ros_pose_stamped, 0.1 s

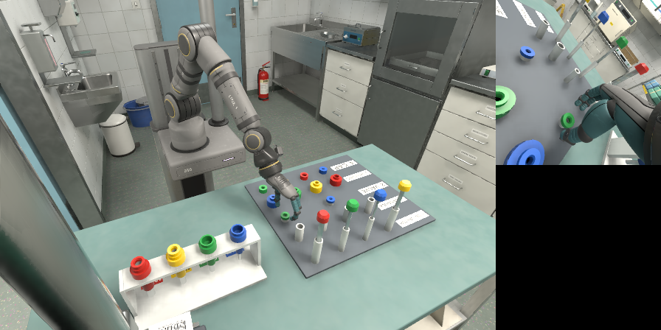R 511 162 50, 0 -1 -100, 96 28 0, 50, tips 12 8 105, 18 71 106, 3 71 105. Base. Camera 972 -144 595, -75 32 -58, 41 91 -3
pose: {position: {x: 0.5108, y: 0.1620, z: 0.0503}, orientation: {x: 0.601, y: 0.799, z: -0.002, w: 0.002}}
gripper: {position: 0.0502}
thumb: {thumb_x: 0.0122, thumb_y: 0.0080, thumb_z: 0.1049}
index: {index_x: 0.0176, index_y: 0.0706, index_z: 0.1056}
middle: {middle_x: 0.0030, middle_y: 0.0711, middle_z: 0.1053}
base: {forward: 0.0000, left: 0.0000, turn_left: 0.000}

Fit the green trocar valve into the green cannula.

pose: {position: {x: 0.5117, y: 0.1619, z: 0.0419}, orientation: {x: 0.601, y: 0.799, z: -0.002, w: 0.002}}
gripper: {position: 0.0438}
thumb: {thumb_x: 0.0132, thumb_y: 0.0120, thumb_z: 0.1049}
index: {index_x: 0.0176, index_y: 0.0656, index_z: 0.1056}
middle: {middle_x: 0.0030, middle_y: 0.0651, middle_z: 0.1053}
base: {forward: -0.0001, left: 0.0000, turn_left: 0.000}
